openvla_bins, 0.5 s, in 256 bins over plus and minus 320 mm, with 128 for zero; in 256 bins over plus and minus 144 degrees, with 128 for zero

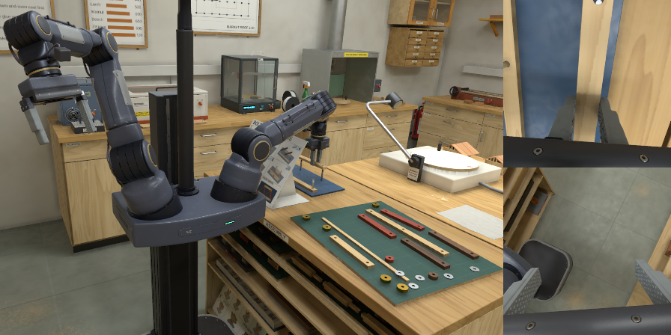R -397 -75 868, 32 94 12, -47 27 -84, 110. L 300 -24 1892, -4 94 33, 85 -14 50, 25. Base. Camera 675, 4 -94 -33

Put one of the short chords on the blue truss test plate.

128 128 128 128 128 128 255 127 134 129 129 129 126 31 128 128 128
